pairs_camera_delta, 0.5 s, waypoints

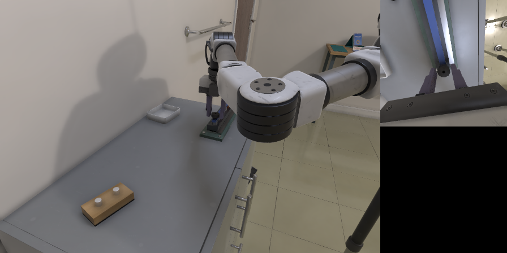R 84 -43 793, -3 88 48, 93 20 -31, 34. Base. Camera 419, 3 -88 -48

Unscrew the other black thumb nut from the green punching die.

position x=+0 y=+0 z=+0 rotation rx=-1.9 ry=+54.9 rz=+29.4 | base forward=+0 left=+0 turn_left=+0.0
